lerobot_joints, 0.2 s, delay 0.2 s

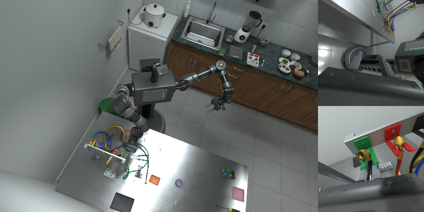R joints 137 8 -146 117 -75 -20 48, 610 -329 283, 68 -57 -47, -66 -75 -4, 8. L joints 38 114 -53 111 -43 65 86, 292 479 209, 12 -82 -56, -56 -52 65, 50. Torso joints 675. Base. Camera 904 -296 1575, -45 21 -87, 22 97 12
{"right_j1.pos": 137.1, "right_j2.pos": 8.0, "right_j3.pos": -145.6, "right_j4.pos": 117.0, "right_j5.pos": -75.5, "right_j6.pos": -19.8, "right_j7.pos": 48.5, "right_grip.pos": 8, "left_j1.pos": 38.3, "left_j2.pos": 113.9, "left_j3.pos": -53.1, "left_j4.pos": 111.4, "left_j5.pos": -42.5, "left_j6.pos": 65.5, "left_j7.pos": 86.3, "left_grip.pos": 46, "t1.pos": 674.9, "forward.pos": 0.0, "left.pos": 0.0, "turn_left.pos": 0.0}

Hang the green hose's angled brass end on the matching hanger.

{"right_j1.pos": 137.1, "right_j2.pos": 8.0, "right_j3.pos": -145.6, "right_j4.pos": 117.2, "right_j5.pos": -75.5, "right_j6.pos": -19.9, "right_j7.pos": 48.6, "right_grip.pos": 37, "left_j1.pos": 38.3, "left_j2.pos": 113.9, "left_j3.pos": -53.1, "left_j4.pos": 111.4, "left_j5.pos": -42.5, "left_j6.pos": 65.5, "left_j7.pos": 86.3, "left_grip.pos": 46, "t1.pos": 674.9, "forward.pos": 0.1, "left.pos": 0.0, "turn_left.pos": 0.0}
